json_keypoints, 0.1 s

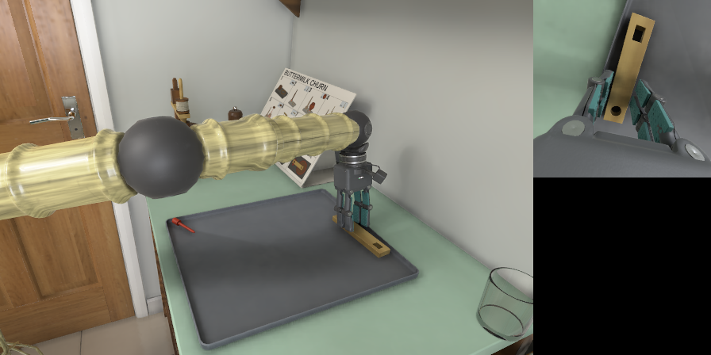R 906 -634 37, -6 -21 -98, -96 28 0, 40. Base. Camera 235 -982 521, 63 62 -46, 71 -70 3
{"arm": {"points": [913.3, -608.5, 153.6, 935.3, -642.5, 36.7, 877.7, -625.7, 36.4]}, "base": [0.0, 0.0, 0.000]}

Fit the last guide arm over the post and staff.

{"arm": {"points": [912.6, -608.7, 145.9, 934.7, -642.7, 29.0, 877.1, -626.0, 28.7]}}
